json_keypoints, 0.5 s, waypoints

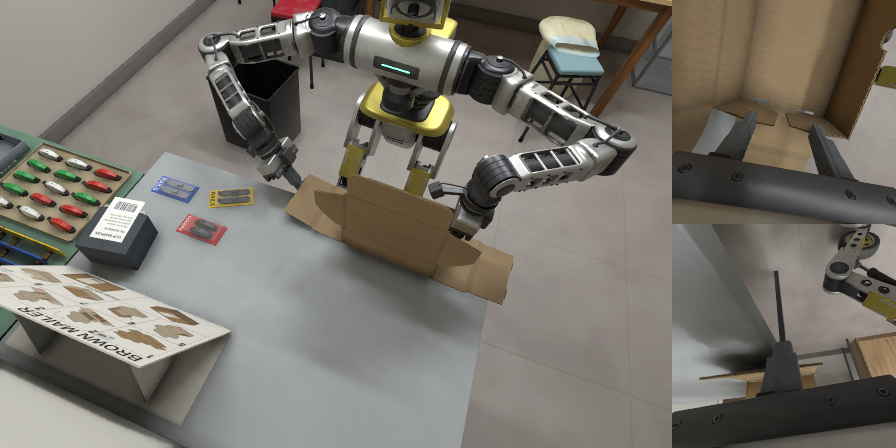R 386 -129 813, -1 61 -79, -100 -8 -5, 0. L 408 267 890, 2 -14 -99, -100 -4 -1, 62. Base. Camera 957 233 1630, -51 -23 -83, -44 90 2
{"right": {"points": [386.9, -202.9, 907.9, 395.7, -128.3, 813.7, 375.7, -129.9, 812.8]}, "left": {"points": [406.1, 284.0, 1008.5, 366.9, 265.4, 889.3, 448.9, 268.9, 890.1]}, "base": [0.0, 0.0, 0.000]}

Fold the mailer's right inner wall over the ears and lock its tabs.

{"right": {"points": [386.8, -170.2, 973.8, 392.5, -90.7, 883.6, 378.1, -101.7, 875.1]}, "left": {"points": [407.0, 284.1, 995.8, 365.2, 265.2, 877.3, 448.6, 269.1, 876.6]}, "base": [0.0, 0.1, 0.000]}
